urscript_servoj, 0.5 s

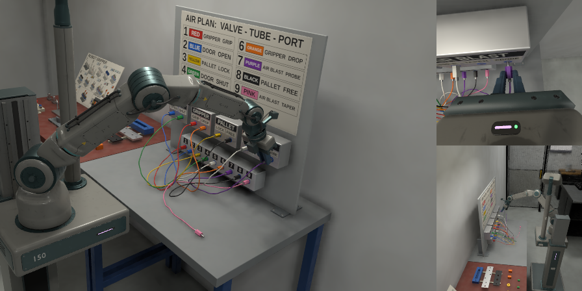R joints -48 46 31 73 -16 39 -15, 319 672 1074, 1 50 -87, 100 0 1, 15. Torso joints 573. Base. Camera 1134 -385 1686, -65 65 -40, 68 73 8
servoj([-0.8327, 0.7957, 0.5446, 1.2671, -0.2817, 0.6753, -0.2545])
rq_move(221)
set_torso([0.573])
set_base([0.000, 0.000, 0.0000])

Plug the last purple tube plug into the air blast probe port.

servoj([-0.8511, 0.8169, 0.5406, 1.2263, -0.2855, 0.6936, -0.2525])
rq_move(255)
set_base([0.000, 0.000, -0.0001])
